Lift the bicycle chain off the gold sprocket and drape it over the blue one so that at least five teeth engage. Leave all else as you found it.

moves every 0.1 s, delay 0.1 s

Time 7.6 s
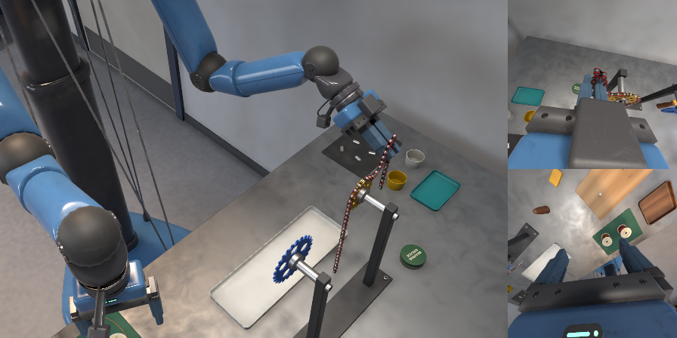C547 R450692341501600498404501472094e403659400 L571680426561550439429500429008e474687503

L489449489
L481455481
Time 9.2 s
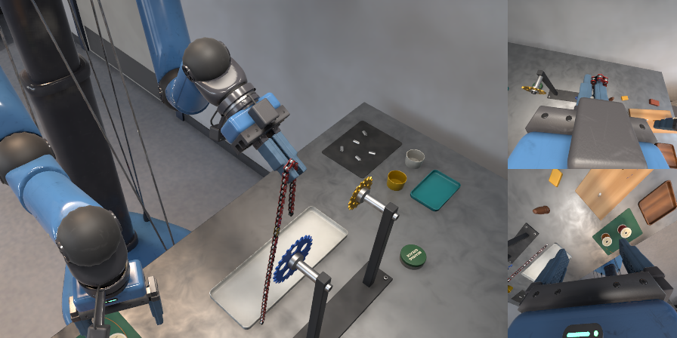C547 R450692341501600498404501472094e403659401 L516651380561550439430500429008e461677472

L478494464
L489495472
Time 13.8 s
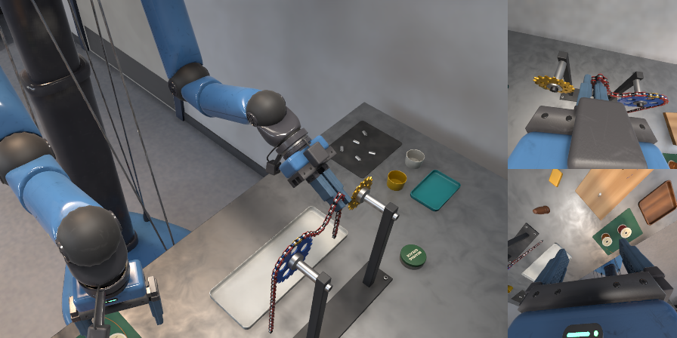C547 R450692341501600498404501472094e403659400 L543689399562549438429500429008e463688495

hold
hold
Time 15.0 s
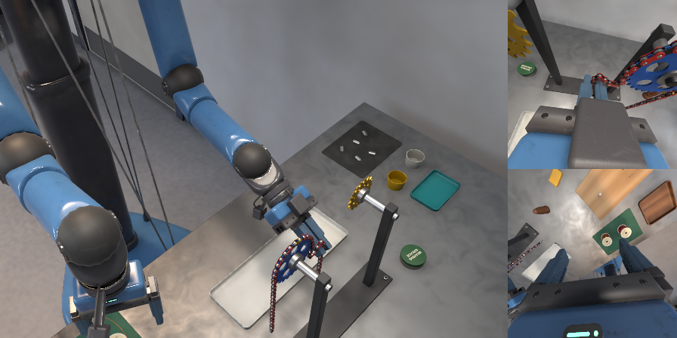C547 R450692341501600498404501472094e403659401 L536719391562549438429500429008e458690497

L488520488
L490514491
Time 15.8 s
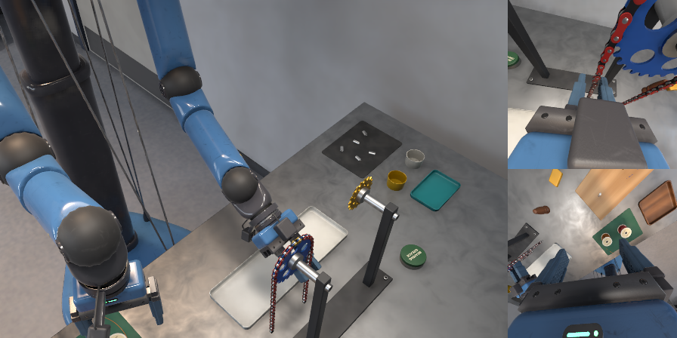C547 R450692341501600498404501472094e403659400 L530728386562549438430500429026e458688492

hold
hold
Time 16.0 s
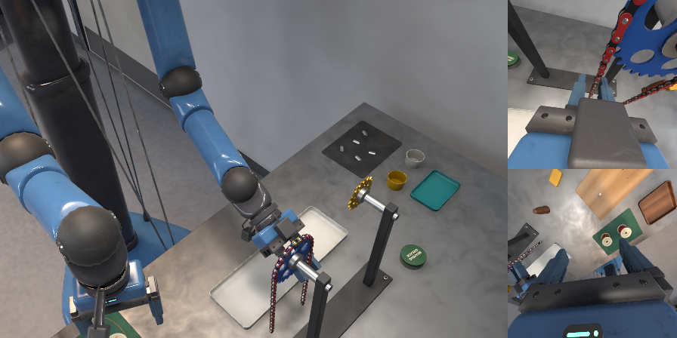C547 R450692341501600498404501472094e403659400 L530728386562549438430500429026e458688492

hold
hold
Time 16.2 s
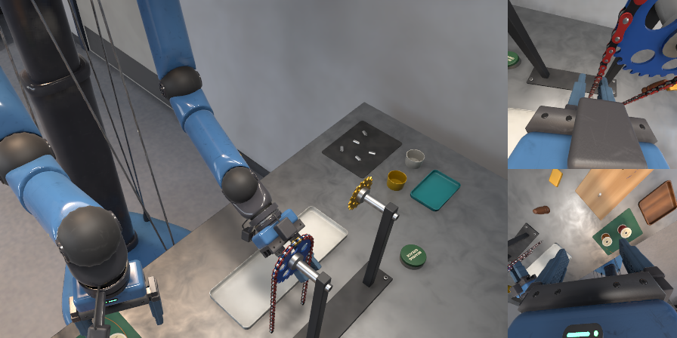C547 R450692341501600498404501472094e403659400 L530728386562549438430500429026e458688492

hold
L494496506
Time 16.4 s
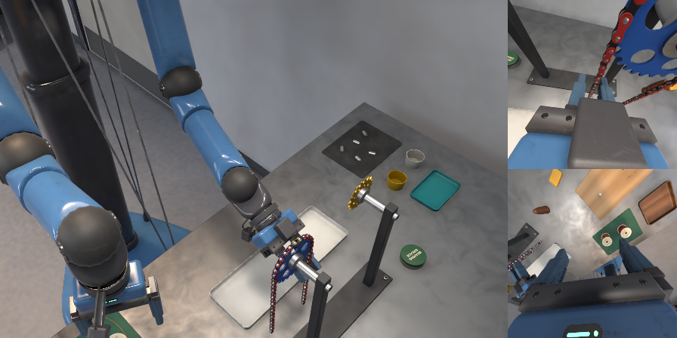C547 R450692341501600498404501472094e403659400 L530728386562549438430500429026e458688493

L488491512
L480484519
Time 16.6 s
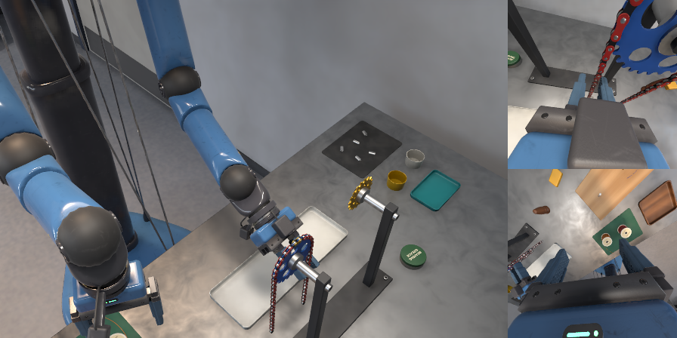C547 R450692340501600498404501472094e403659401 L529727388562549438430500429026e457689494

L474478525500500500534
L470474530501500501500
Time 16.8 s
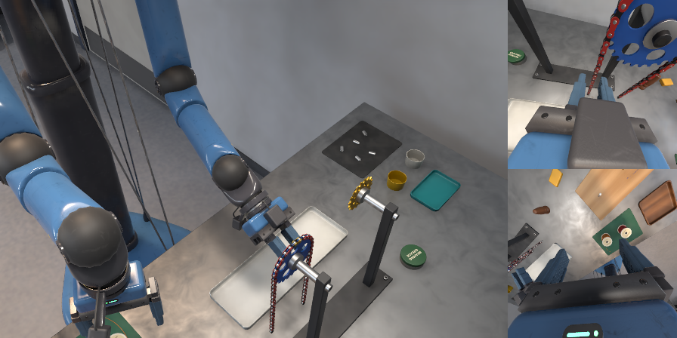C547 R450692340501600499404501472094e403659400 L524723392562549438429500429026e454691499

L469471531502500502540
L472469528503500503540
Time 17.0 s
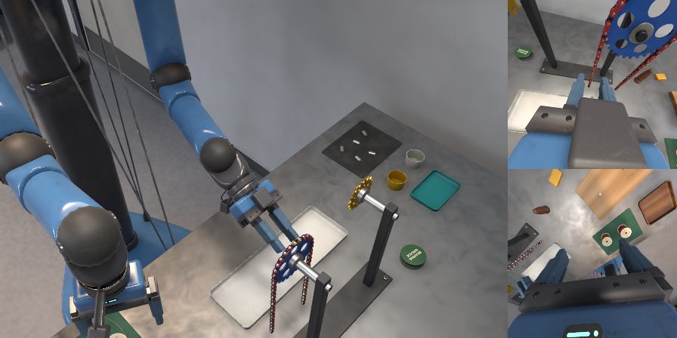C547 R450692341501600498404501472094e403659400 L517717399561550439429500429037e450694506

L477471523503500503540
L483477516503500502535
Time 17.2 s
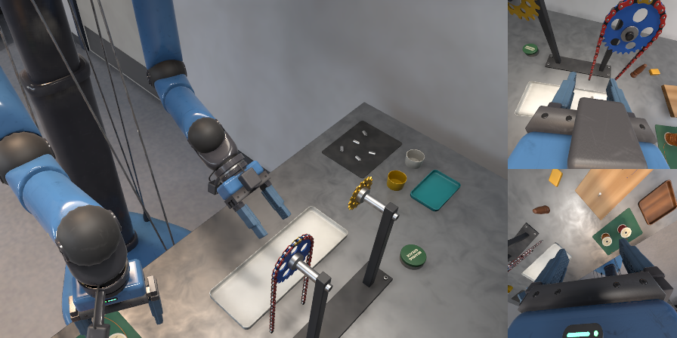C547 R450691341501600498404501472094e403659400 L511710405560553440429500429066e447695512

L489484510502500502500
L495491504
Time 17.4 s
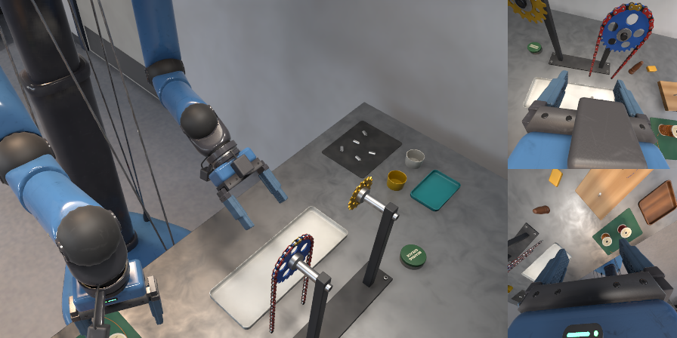C547 R450691341501600498404501472094e403659400 L507706409559555441429500429094e445695515

L499497501
hold
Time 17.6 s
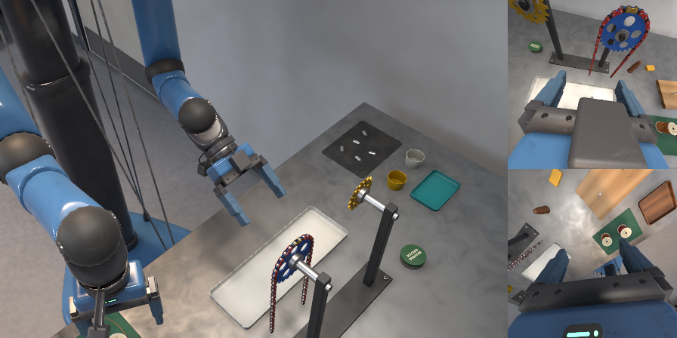C547 R450692341501600498404501472094e403659400 L507704409558556441429500429094e445695515

hold
hold
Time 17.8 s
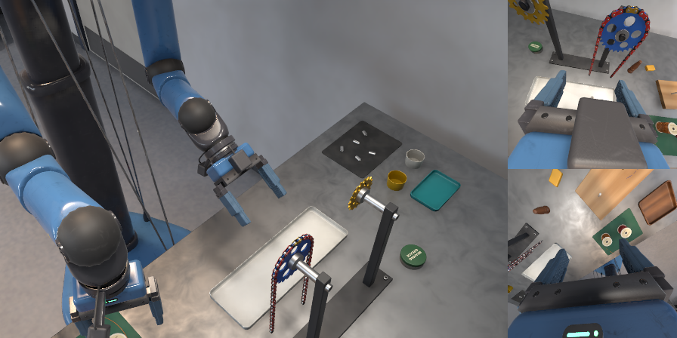C547 R450692341501600498404501472094e403659400 L507704409559556441429500429094e445695515

hold
hold
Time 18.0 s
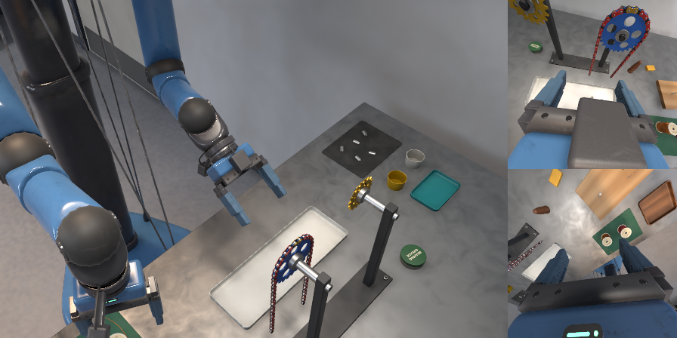C547 R450692341501600498404501472094e403659400 L507704409559556441429500429094e445695515

hold
hold
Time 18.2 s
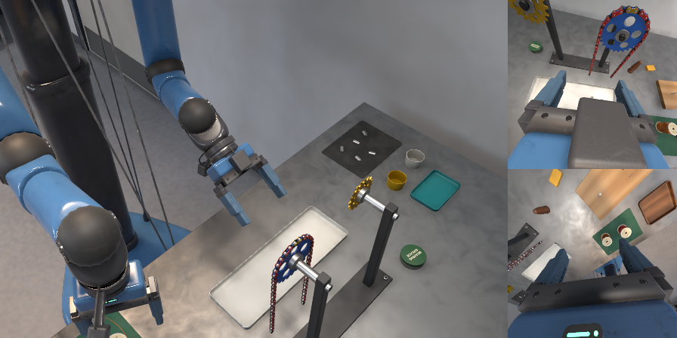C547 R450692341501600498404501472094e403659400 L507704409559556441429500429094e445695515

done
